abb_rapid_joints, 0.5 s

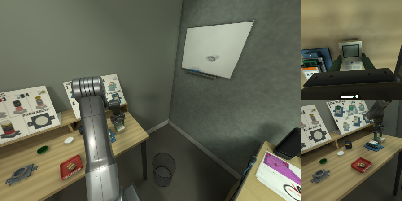R joints 16 49 76 0 55 -15, 578 -221 24, 0 0 -100, -2 -100 0, 59. Torso joints 373. Camera -95 -55 659, 69 -52 -51, -60 -80 0
MoveAbsJ [16.4,48.7,76.1,0.0,55.0,-15.1], vmax, fine, tool0;
g_MoveTo 59.1;
Set_torso [373.3];

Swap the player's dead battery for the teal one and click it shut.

MoveAbsJ [11.0,39.2,80.5,-0.1,60.0,-9.7], vmax, fine, tool0;
g_MoveTo 47.9;
